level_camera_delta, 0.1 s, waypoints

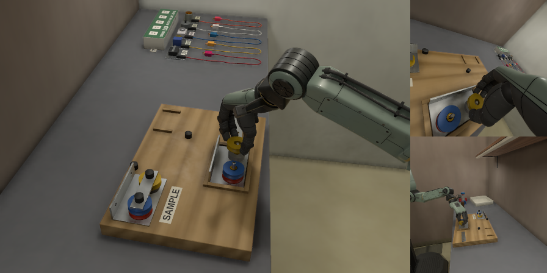R 92 544 675, 1 100 0, -45 1 89, 41, tips 20 25 149, 31 84 150, 8 86 150, -14 51 68. Base. Camera 633, 2 62 78, 100 -3 0

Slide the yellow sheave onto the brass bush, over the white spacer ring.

R500502500501500501485t500507499i499497500m500495499r500500499 B500500500
